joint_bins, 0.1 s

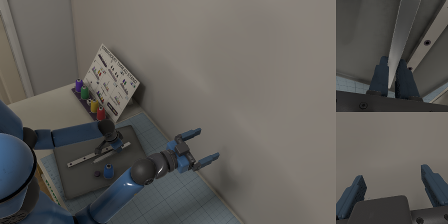R joints 10 8 132 0 -45 0, 613 -309 519, 98 -17 9, -17 -99 0, 94. L joints -18 10 84 -6 -77 21, 543 88 53, 30 1 -95, -4 100 -1, 16. Torso joints 771. Base. Camera 111 -554 1198, 52 45 -73, 77 -62 17

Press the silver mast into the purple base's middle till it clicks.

128 128 128 128 128 128 255 132 134 125 128 117 136 0 128 128 128 128
